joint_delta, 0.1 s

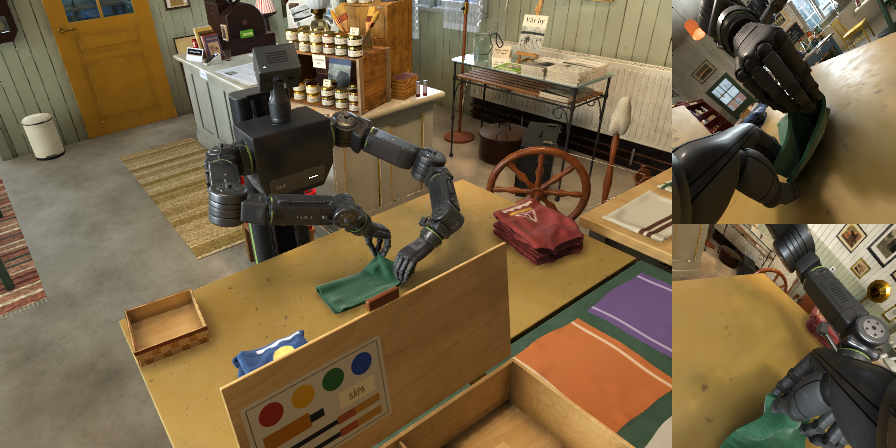R joints 95 23 -104 97 107 -41 -21, 473 62 71, 0 3 -100, 7 100 3, 0, tips 11 31 105, 18 42 105, 2 44 108, -10 39 102, -23 40 92. L joints 66 38 -72 75 121 -60 -70, 558 88 26, 0 -30 -95, -1 95 -30, 20, tips 12 -22 105, 18 -55 106, 3 -54 106, -10 -56 102, -23 -63 92. Torso joints 625. Base. Camera 1469 -597 888, -76 40 -52, 51 86 -8

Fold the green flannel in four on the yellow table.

R500500500500500500500501t508543472i496475485m503483490r500500500l500500500 L501496499500498503503490t500495500i500506500m500506500r500505500l500503500
